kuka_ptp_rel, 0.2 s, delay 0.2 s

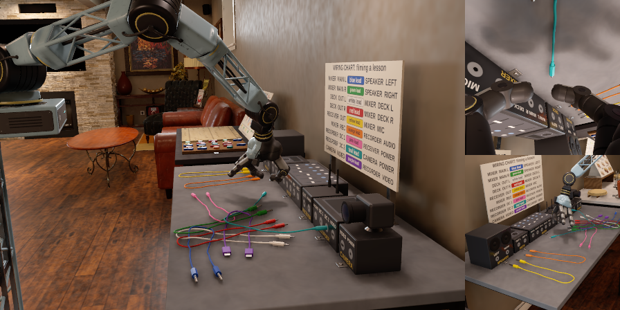R joints 43 73 49 90 -44 31 -122, 826 -35 82, 20 38 -90, -73 67 12, 22, tips 0 -24 158, 30 124 157, 0 22 160, -30 124 157. Torso joints 643. Camera 285 -1398 469, 29 94 -20, 95 -30 -3

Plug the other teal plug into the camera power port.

PTP_REL {A1 -0.85, A2 0.74, A3 -0.15, A4 -0.65, A5 -0.30, A6 0.08, A7 -0.38}
